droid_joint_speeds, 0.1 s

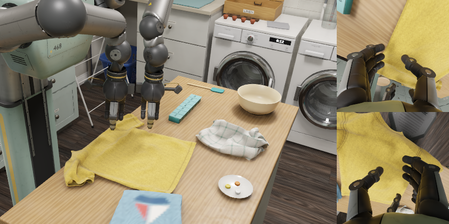R joints 113 16 -106 130 -71 14 81, 343 -56 88, -5 -6 -100, -51 86 -3, 42, tips 0 -31 145, 23 29 147, 0 29 147, -23 29 147. L joints 125 10 -128 117 -46 19 -47, 426 38 69, -3 -2 -100, 51 -86 0, 37, tips 0 28 145, 23 -26 146, 0 -26 147, -23 -27 147. Torso joints 742. Base. Camera 926 -889 708, -37 79 -50, 89 45 6

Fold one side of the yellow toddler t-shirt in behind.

[0.16, -0.36, -0.08, -0.17, 0.22, 0.09, 0.77, 0.67, 0.000, 0.000, 0.000, 0.000, 0.000, 0.000, 0.000, 0.000, 0.000, 0.000, 0.000, 0.000, -0.16, 0.08, -0.06, -0.50, -0.11, 0.11, -1.19, 0.72, 0.000, 0.000, 0.000, 0.000, 0.000, 0.000, 0.000, 0.000, 0.000, 0.000, 0.000, 0.000, -0.012, 0.000, 0.000, 0.00]
